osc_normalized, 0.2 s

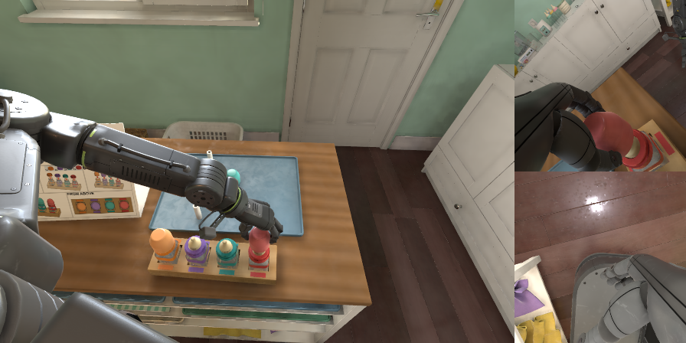R 181 -242 505, 47 69 -56, -40 -40 -83, 81, tips 13 -10 103, 18 89 104, 3 90 105, -11 90 102, -24 88 86. L 382 129 936, 0 0 -100, -34 94 0, 43, tips 12 -12 104, 19 -68 105, 5 -67 105, -9 -36 47, -18 -35 43. Base. Head 22 48. Camera 125 30 1469, 62 25 -74, 38 -93 0

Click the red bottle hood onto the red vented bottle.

[0.000, 0.000, 0.000, 0.000, 0.000, 0.000, -1.00, 0.000, 0.000, 0.000, 0.000, 0.000, 0.000, 0.000, 0.000, 0.000, 0.000, 0.000, 0.000, 0.000, 0.000, 0.000, -0.005, -0.002, -0.185, 0.000, 0.000, 0.000, 0.31, 0.000, 0.000, 0.000, 0.000, 0.000, 0.000, 0.000, 0.000, 0.000, 0.000, 0.000, 0.000, 0.000, 0.000, 0.000, 0.000, 0.000, 0.000, 0.000, 0.000]
